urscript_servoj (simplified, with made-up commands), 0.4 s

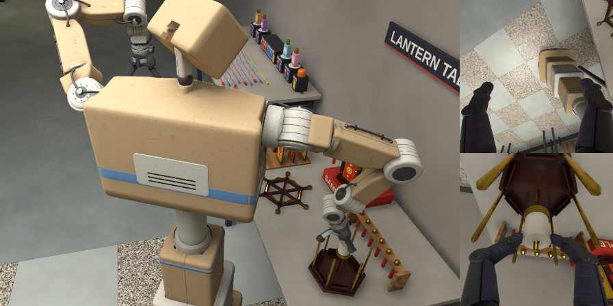R joints 43 75 -124 112 3 -56 60, 156 -513 182, 23 -36 -90, 82 57 -2, 36, tips 0 -26 145, 0 26 146. L joints 132 38 -112 111 -84 32 -111, 352 279 572, 0 0 -100, 0 -100 0, 126, tips 0 75 146, 0 -74 147. Torso joints 760. Base. Camera -754 -289 1231, 77 17 -62, 24 -97 2
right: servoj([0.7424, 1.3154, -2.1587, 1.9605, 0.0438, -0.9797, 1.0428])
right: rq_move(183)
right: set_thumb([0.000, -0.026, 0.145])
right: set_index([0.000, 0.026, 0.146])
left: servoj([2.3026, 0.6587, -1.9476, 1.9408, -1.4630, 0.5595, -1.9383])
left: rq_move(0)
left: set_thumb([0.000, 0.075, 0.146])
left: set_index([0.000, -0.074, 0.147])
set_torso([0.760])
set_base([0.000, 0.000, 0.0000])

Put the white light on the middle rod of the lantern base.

right: servoj([0.5905, 1.0703, -2.1367, 1.6163, 0.0932, -0.8745, 1.1507])
right: rq_move(212)
right: set_thumb([0.000, -0.008, 0.139])
right: set_index([0.000, 0.001, 0.138])
left: servoj([2.3029, 0.6593, -1.9472, 1.9424, -1.4633, 0.5598, -1.9373])
set_base([0.000, 0.000, -0.0002])
